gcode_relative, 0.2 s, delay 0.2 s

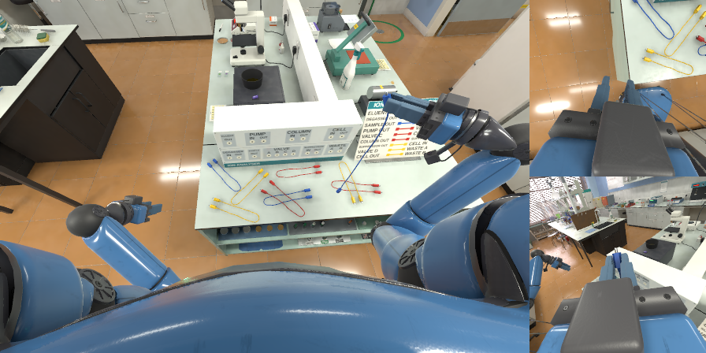R 436 -317 1370, 66 75 -8, 75 -66 0, 14. L 377 359 1027, 47 -14 -87, -29 -96 0, 30. Base. Camera 97 -5 1670, 50 -4 -87, -8 -100 0

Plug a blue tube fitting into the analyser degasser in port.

T1 G91 G1 X0.0 Y0.0 Z0.0 A0.0 B0.0 C0.0 S0.0
